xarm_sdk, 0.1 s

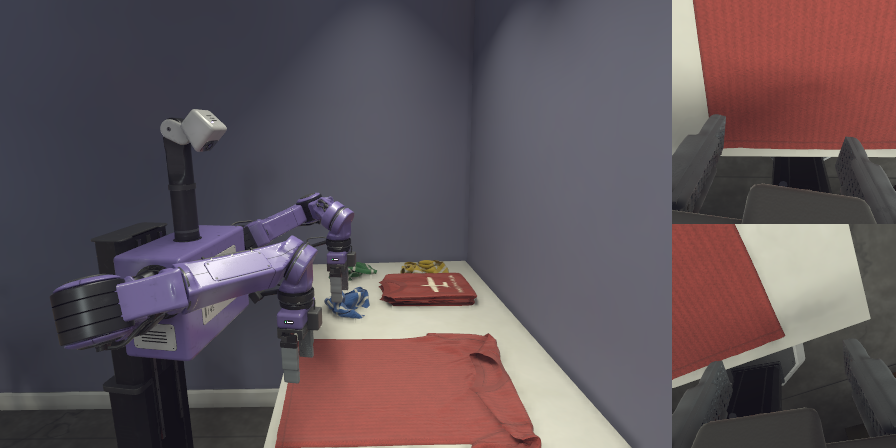R 407 -224 1012, -1 0 -100, 0 -100 0, 85. L 406 166 1012, 0 0 -100, 1 -100 0, 85. Base. Camera 661 -975 1456, -22 95 -21, 98 21 -3
right.set_servo_cartesian([406.7, -223.8, 1011.9, -179.9, 0.3, -0.1])
right.set_gripper_position(770)
left.set_servo_cartesian([406.1, 166.4, 1011.8, 179.8, 0.0, 0.5])
left.set_gripper_position(765)
base.move(0.0, 0.0, 0.0)

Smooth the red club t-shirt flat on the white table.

right.set_servo_cartesian([404.1, -223.5, 1013.2, -179.9, 0.2, -0.1])
left.set_servo_cartesian([403.6, 166.5, 1013.1, 179.8, -0.2, 0.5])
base.move(33.0, -1.3, -4.8)
